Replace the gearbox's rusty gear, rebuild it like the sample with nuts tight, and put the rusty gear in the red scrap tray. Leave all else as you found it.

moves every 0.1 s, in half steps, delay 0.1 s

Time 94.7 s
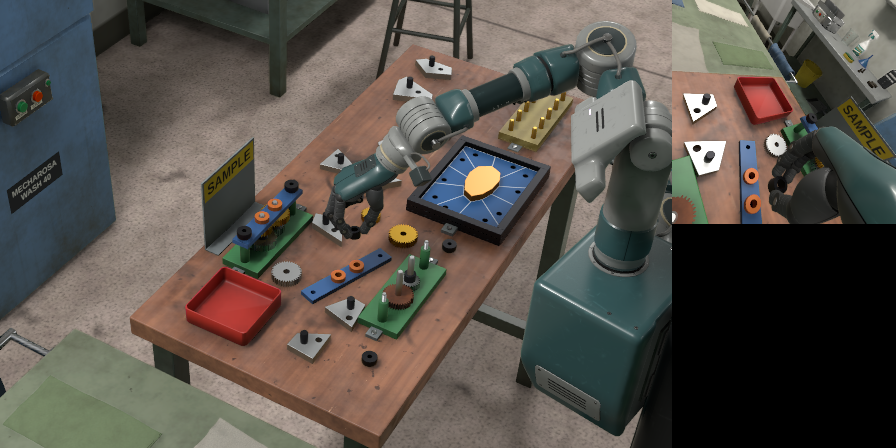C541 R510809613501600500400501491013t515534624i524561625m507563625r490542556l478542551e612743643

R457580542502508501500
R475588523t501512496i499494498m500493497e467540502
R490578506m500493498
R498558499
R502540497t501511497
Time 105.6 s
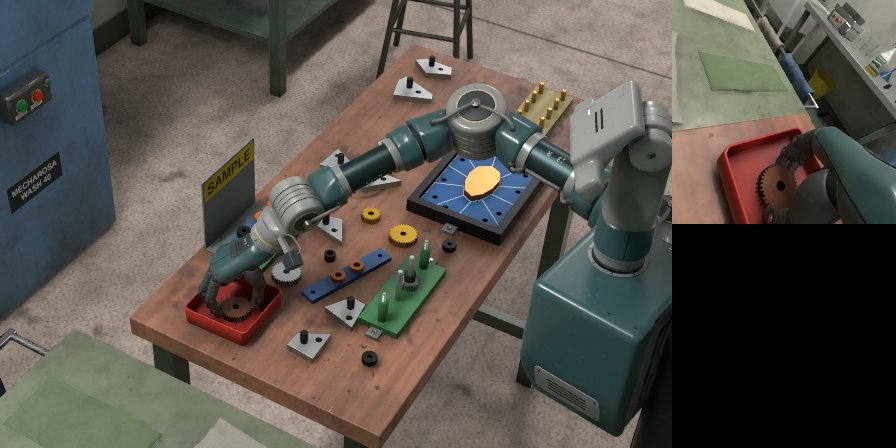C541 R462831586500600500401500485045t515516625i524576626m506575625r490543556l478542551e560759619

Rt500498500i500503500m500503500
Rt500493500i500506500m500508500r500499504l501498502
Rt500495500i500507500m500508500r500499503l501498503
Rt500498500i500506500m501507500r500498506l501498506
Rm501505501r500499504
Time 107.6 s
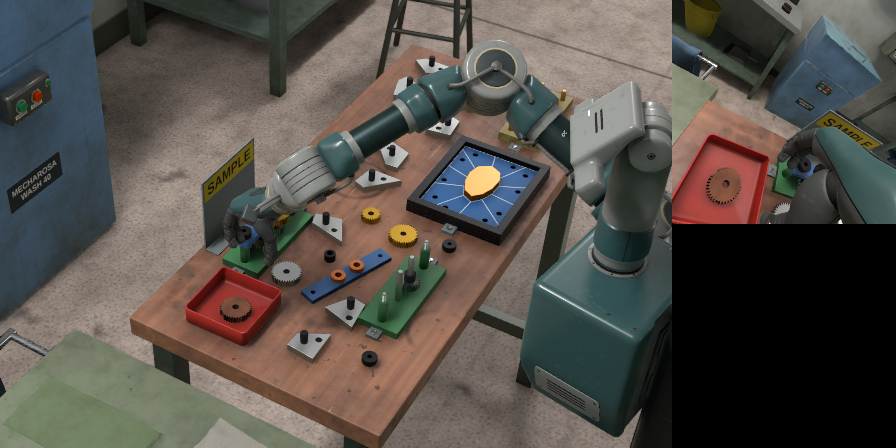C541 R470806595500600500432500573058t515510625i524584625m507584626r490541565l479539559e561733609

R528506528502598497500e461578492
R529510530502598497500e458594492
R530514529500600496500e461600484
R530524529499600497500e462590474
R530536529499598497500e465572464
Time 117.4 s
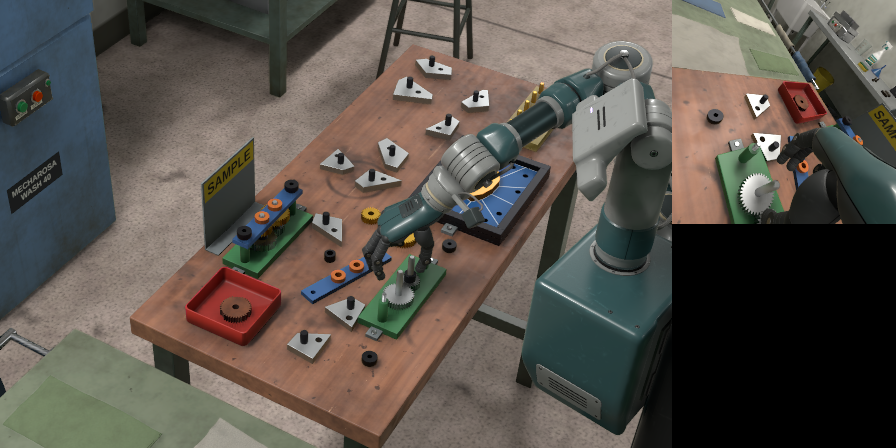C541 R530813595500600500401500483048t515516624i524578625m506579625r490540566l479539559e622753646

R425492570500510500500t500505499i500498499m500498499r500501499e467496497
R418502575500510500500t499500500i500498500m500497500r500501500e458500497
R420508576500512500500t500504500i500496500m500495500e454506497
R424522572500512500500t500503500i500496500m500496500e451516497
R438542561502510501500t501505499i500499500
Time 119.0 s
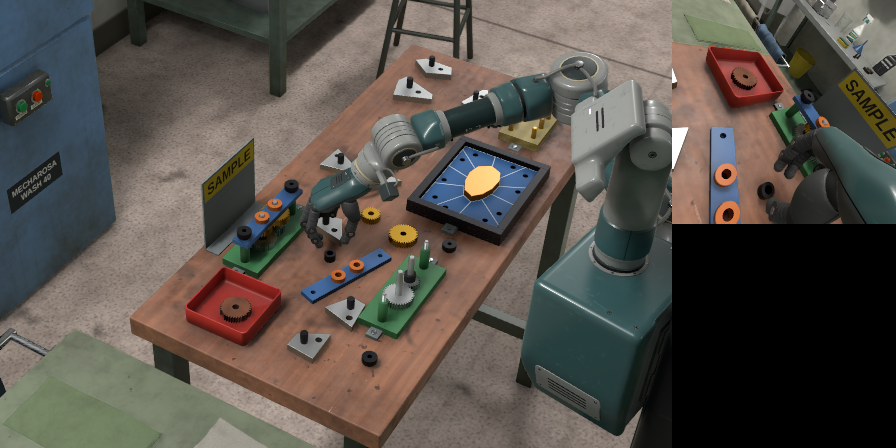C541 R502823622501600500400501497029t515525624i524569626m506569625r490540566l478539559e605759645

R498518499
R500532500
R501538498t500503500i500496500m500498500
R499534497t500508500i500491500m500492500
R499524497t500507500i500493500m500494500
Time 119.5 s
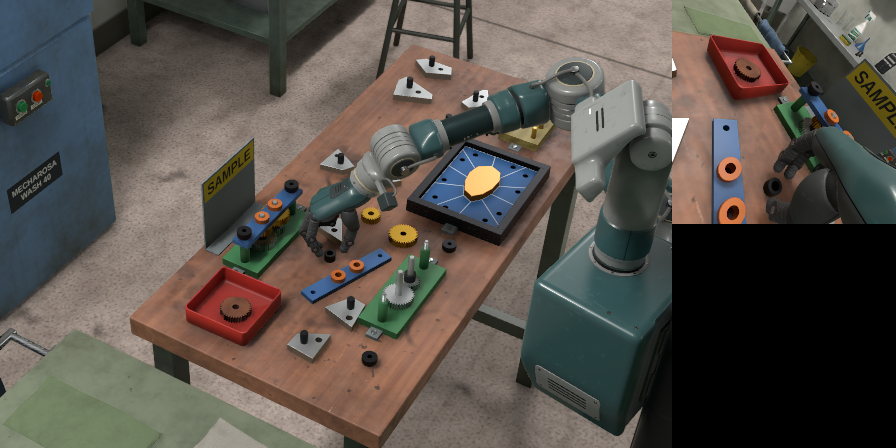C541 R502829622501600500400501497026t515526624i524567626m506568625r490540566l478539559e604762645

Rt501505499i499497499m500498499r500500499
Rt500501500i500497500m500499500r500501500
R500500496t500499500i500499500m500496500
Rt500498501i500501500m500496501
Rt500499500i500501500m500496500
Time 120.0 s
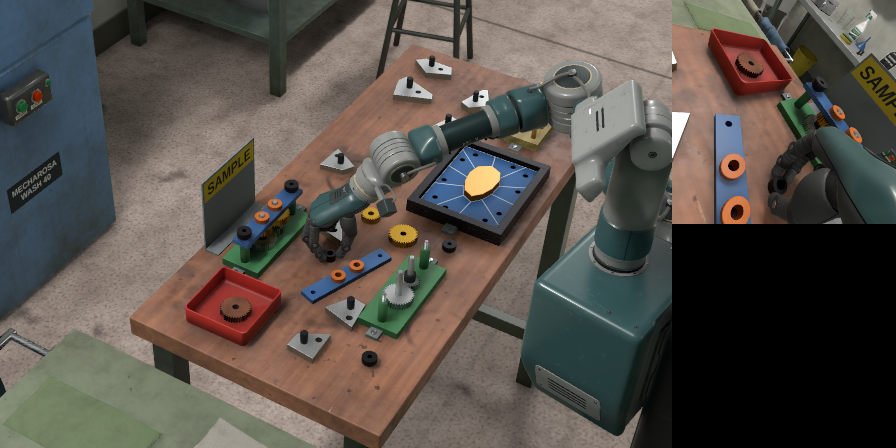C541 R502832622500600500400500497016t515530624i524561626m506561625r490541566l478539559e604763645

R501500498t501505499i499497499m500500499r500499500
Rt501511497i499494498m500499498r500500497l501500498
R501494498t501510498i499495499m500499499
R499482497t500509498i499495499m500497499r500500497l501500497
R499464497m500496499r500500497e503478499
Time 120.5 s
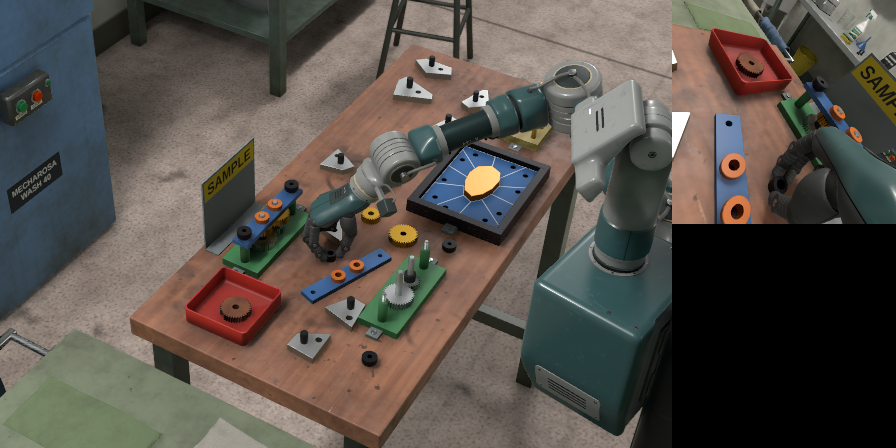C541 R502831622501600500400501497013t515532624i524560625m506561625r490541564l479540557e604763645

R500446496t501509497i499493498m500495498l500500498
R505430491i499494498r500500497l500500498
R513414485500498500500r500500497l500501498
R528412472500494500500
R545422454500492500500r500501497l500501498
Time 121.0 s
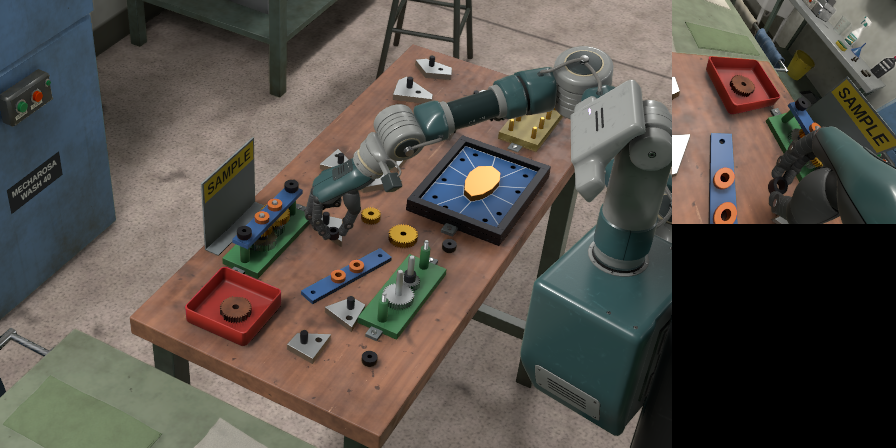C541 R504815620500600500400500496013t514532624i524559625m507561625r490540559l479540554e606756644

R559446437500490500500
R568466429500488500500t502511497m499495498l500501498e546480501
R573484424500486500500t502512497i499493498m499494498r499501499e546486501
R574494423500486500500t502513496e541494500
R569502427500488500500m500494498r500501499e537498500
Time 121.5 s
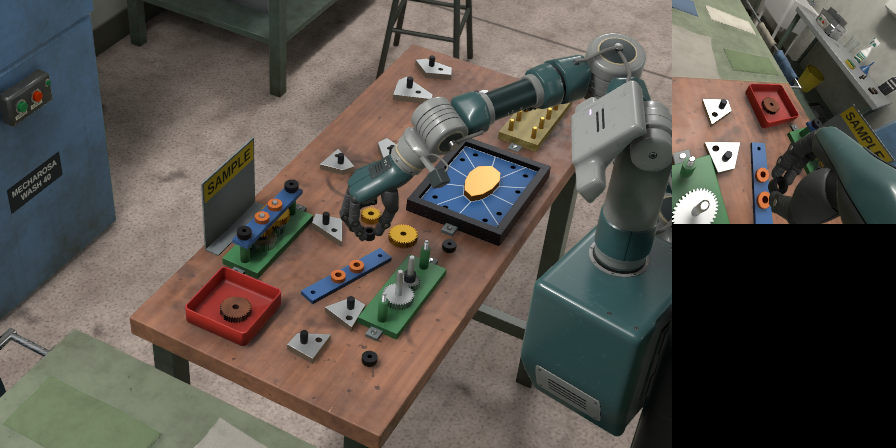C541 R520805605500600500401500486012t515533624i524559625m506560625r490542557l478542551e617750645

R559508437499490497500t502513496r500501499e527504501
R542516455499492497500e517510503
R524524474e508512502
R509522489t502508498i499494498m500496498
R503512495
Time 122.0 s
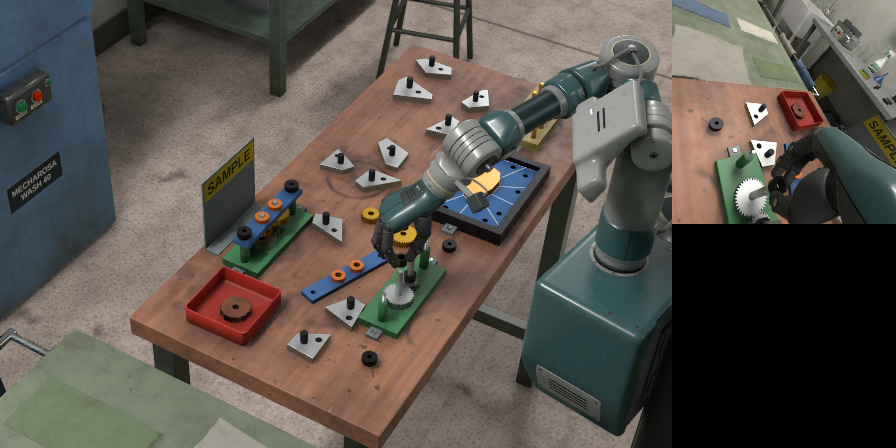C541 R531809594500600500402500479012t515533624i524559625m506560625r490543556l478542551e623751645

hold
hold
hold
R499510497
R497520498
R497532498
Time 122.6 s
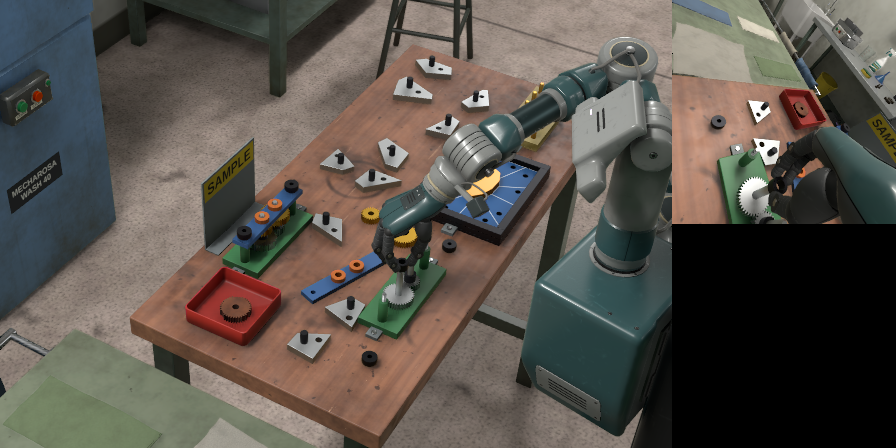C541 R531811593501600500402501479013t515532624i524559625m506560625r490543556l478542551e623752645

R499536497
R502546497
R502552497
R499548497
R499534497
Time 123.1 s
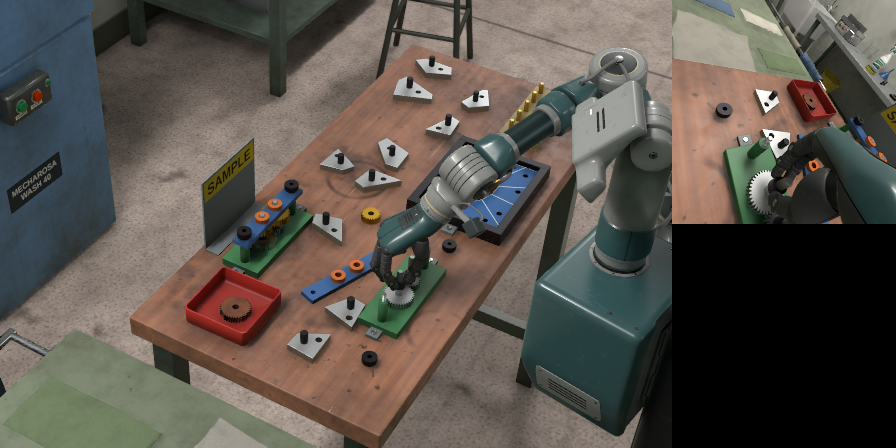C541 R531822594501600500402501479013t515532624i524559625m506560625r490543556l478542551e621757646

R499518497
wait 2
Rt501507498i499496499m500498499
Rt500502500i500499500m500499500
Rt500499500i500501500m500501500
Rt500499500i500501500m500501500
Rt500498500i500502500m500502500
Rt500498500i500503500m500503500
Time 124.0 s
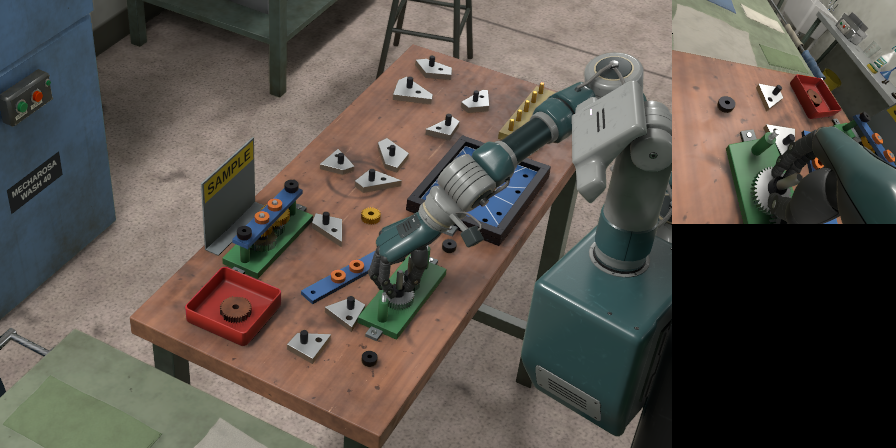C541 R531825594500600500402500479016t515530624i524561626m506562625r490543556l478542551e620760646

Rt500495500i500507500m500506500r500499501l500499501
Ri500507500r500497503l500500503
Rm500504500r500498506l500499503
Rl501497504
R502496497r500500503l501498504
R501484498r500500502l501499504
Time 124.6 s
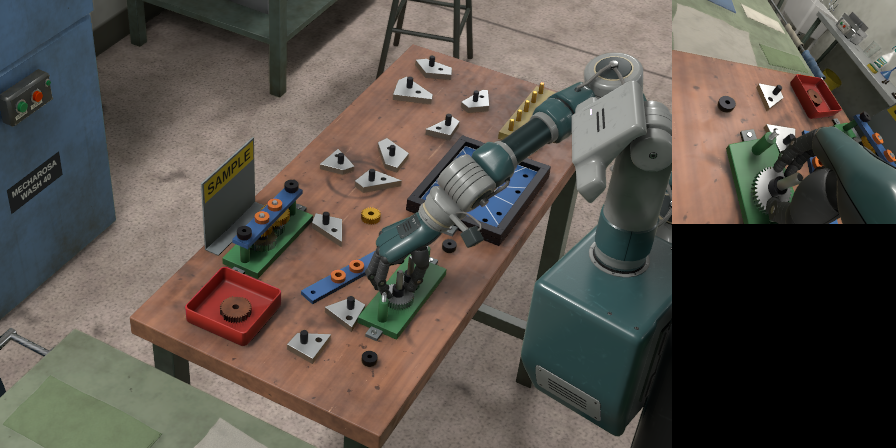C541 R531825594500600500402500479028t515525624i524568625m506568625r490540561l478540555e620760646

R499468497r500500502e505478499
R499444497r500500502e509466496
R499428502t501497500i499503500m500503501r500500502l500500501e515460495
R494428527500510500500t501494500i499507500m500507501r500500502l500500501
R488442558500522500500t500494500i500506500
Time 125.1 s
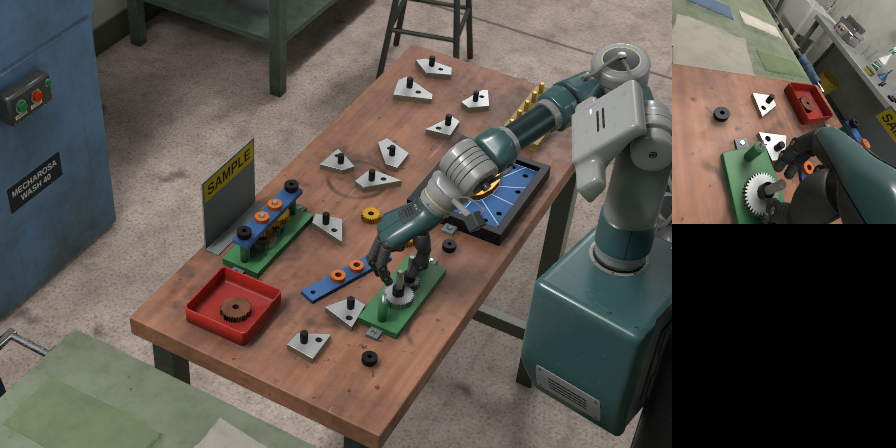C541 R531816594500600500402500479030t515524624i524569626m506569625r490540565l479539559e622754646

R484468588500534500500
R482488605500540500500
R482500612501542498500
R481502614501542498500e510500499
R480500611503542499500
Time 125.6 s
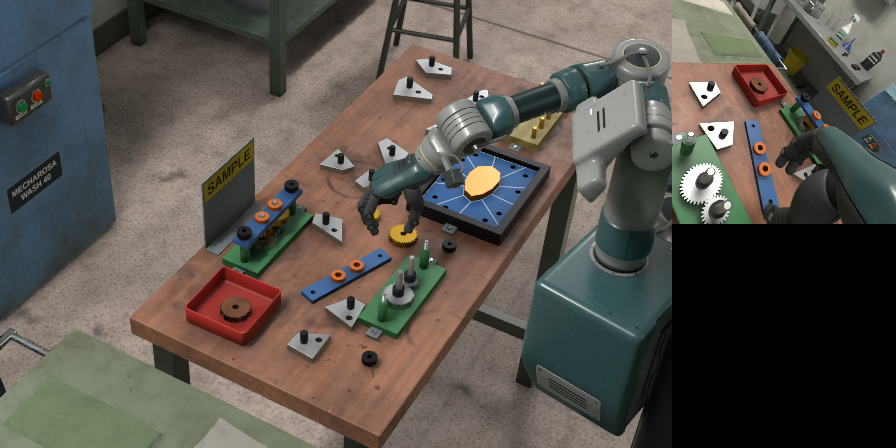C541 R527808616500600499400500507042t515519624i524575626m506575626r490540566l479539560e628752645

R480502611502542501500
R481516606502542501500
R484532601503540499500
R487552575503530499500
R492564546502518501500
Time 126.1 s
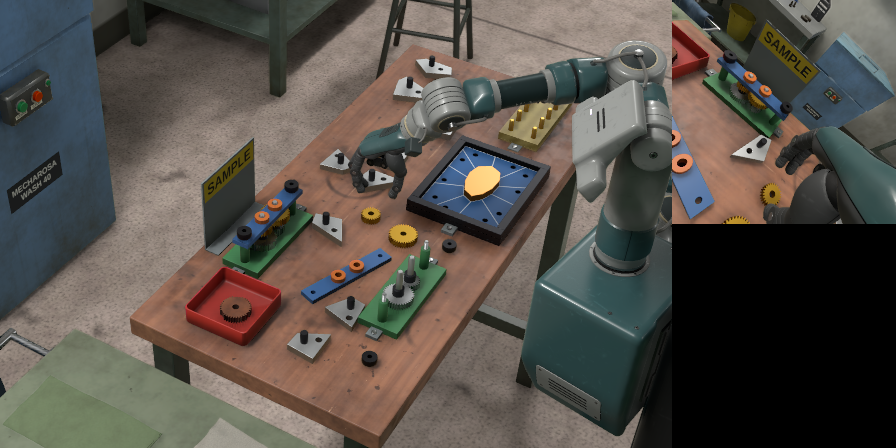C541 R522811644500600499409500542042t515519624i524575626m506575626r490540566l479539560e627754646

R496560519502508501500
R500544504
R499522497
R500506496500500500500
hold
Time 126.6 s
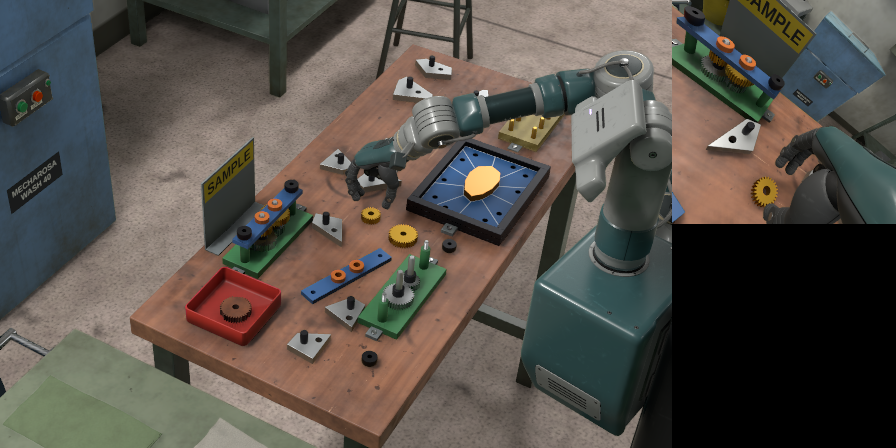C541 R521823651500600500413500550042t515519624i524575626m506575626r490540566l479539560e624759646

hold
hold
R501508498e500498500
R500520500
R500532500
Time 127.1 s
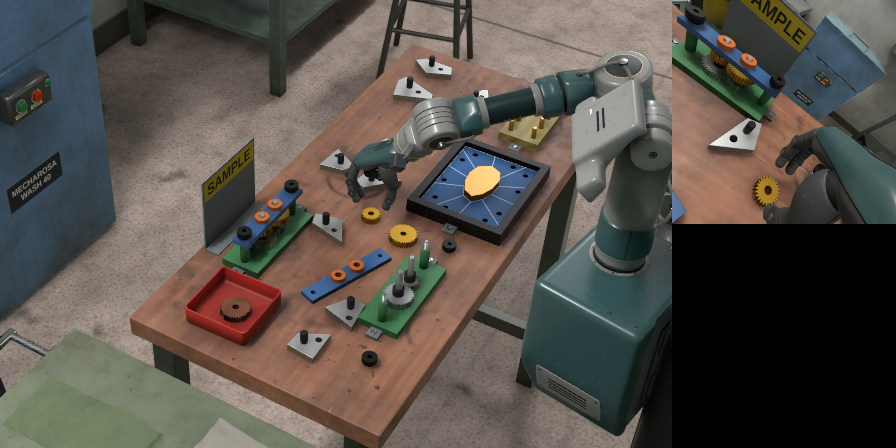C541 R521824651500600500413500550042t515519624i524575626m506575626r490540566l479539560e624759646

R501538498t500504500i500497500m500496500
R502532497t500510500i500491500m500491500
R500524496t500503500i500496500m500497500
R500512496t500507499i499497499m500497499r500500499l500500499
Rt501512497i499495498m500495497r500500497l501500498
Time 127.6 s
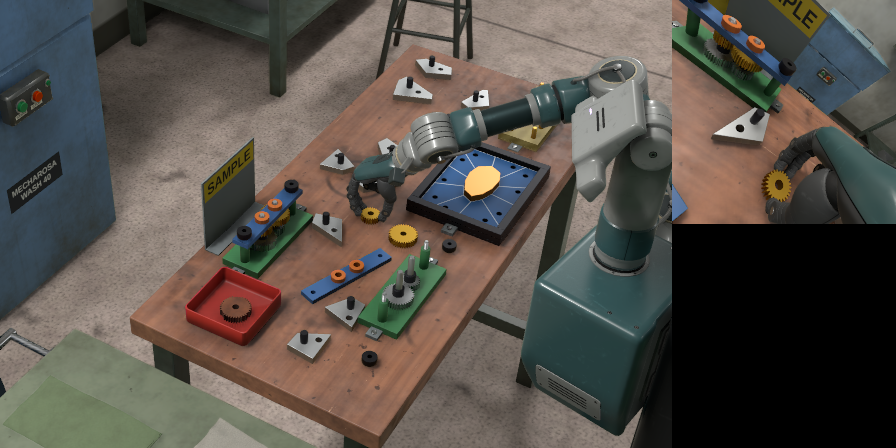C541 R521832651500600500413500550030t515524624i524569626m506570626r490540566l479539559e623762647

Rt502518495i499491498m500491497l501500497
Rr500500497
Rt501515496r500500497l501500497
R499492497r500500497
R499480497r500500497l500500498
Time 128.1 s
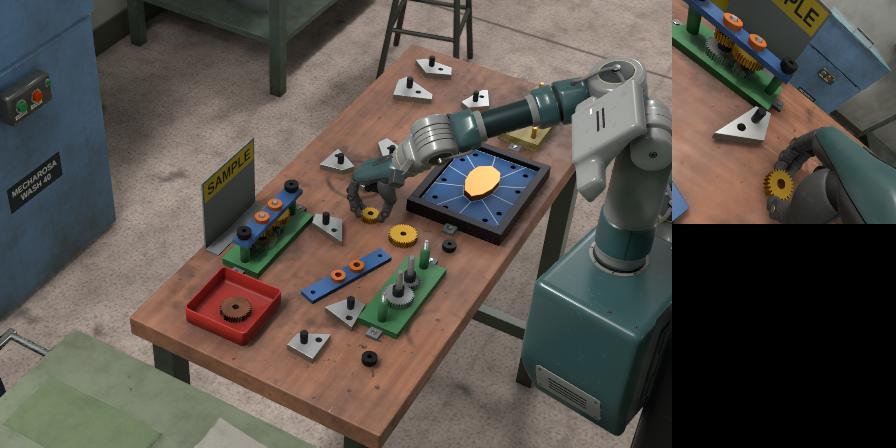C541 R521832651500600500413500550026t515527624i524568625m506568625r490540561l479539555e623762647

R500460496r500501497l500500498
R501442494
R501422482r500501498l500501498
R505410466e510458494
R508412442e510458494
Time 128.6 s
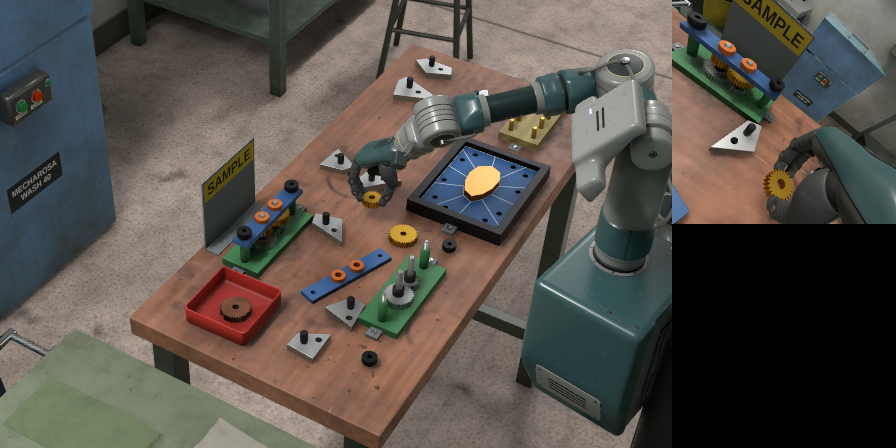C541 R521819649500600500413500550026t515527624i524568625m506568625r490541558l479540552e624758646

R513426420r499501499l500501499
R516450403
R517470394
R518486388r500502499l500501499
R519494386
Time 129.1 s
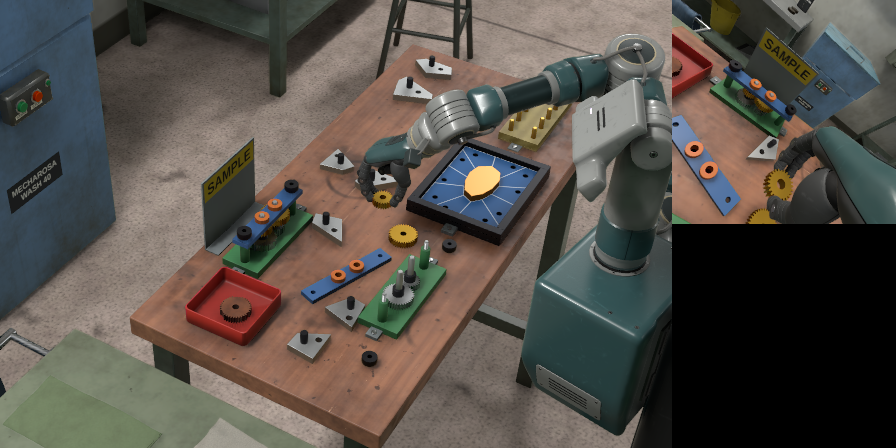C541 R525805627500600500413500550026t515527624i524568625m506568625r490542556l478541551e625750645

R519498386e462480494
R518500388e452476491
R517502394
R517506406499500497500
R512514431
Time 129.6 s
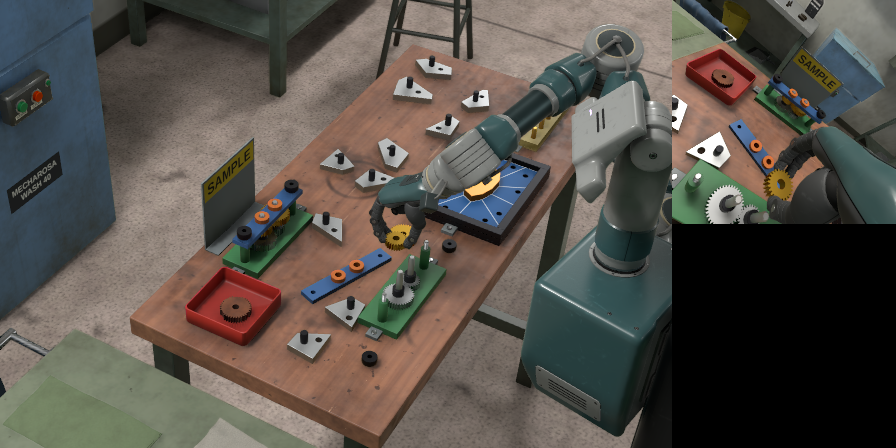C541 R530806600499600500413499550026t515527624i524568625m506568625r490543556l478542551e615745643

R507524460
R503522483
R503512495
hold
hold
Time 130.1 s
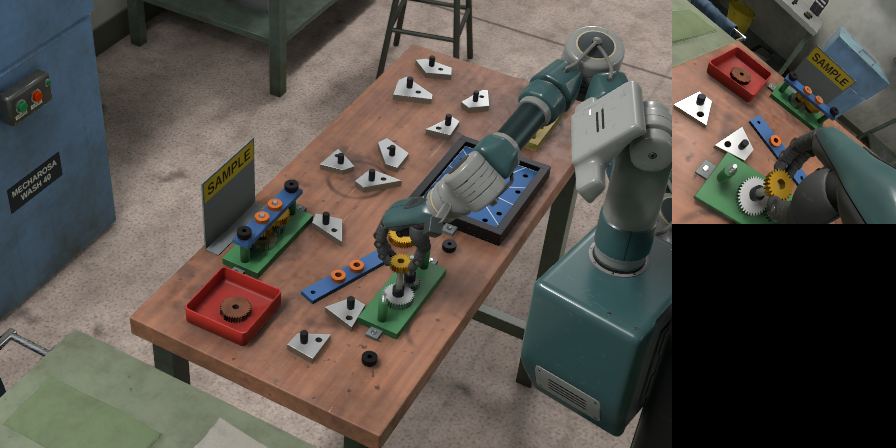C541 R531810593500600500413500550026t515527624i524568625m506568625r490543556l478542551e607745642

hold
R499508497
R499516497
R500524496
R500526496
R500534496
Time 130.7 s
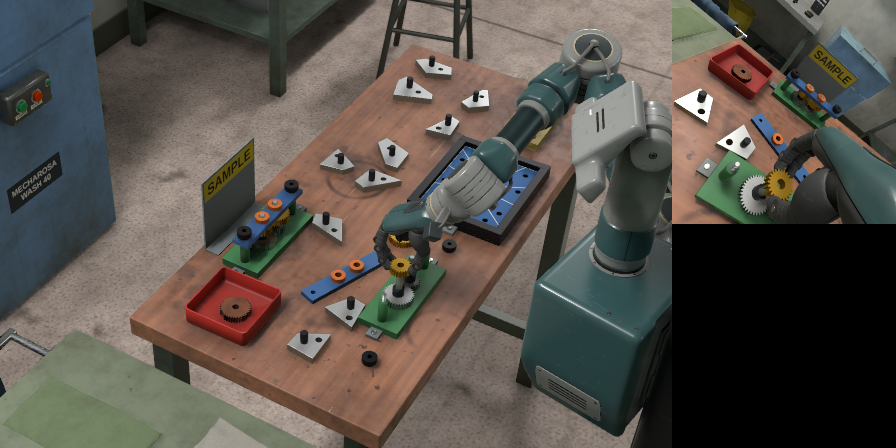C541 R531813593500600500413501550026t515527624i524568625m506568625r490543556l478542551e606747643

R499538497
R499534497
R499526497
hold
R499504497
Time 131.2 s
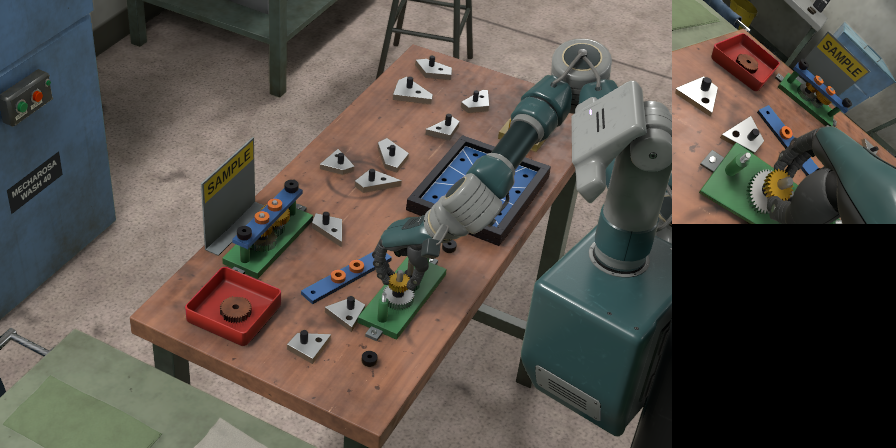C541 R531821593501600500413501550026t514527624i524567625m506568625r490543556l478542551e604752643

hold
hold
Rt501508498i499497499m500496499
Rt500499500i500499500m500499500
Ri500501500m500501500
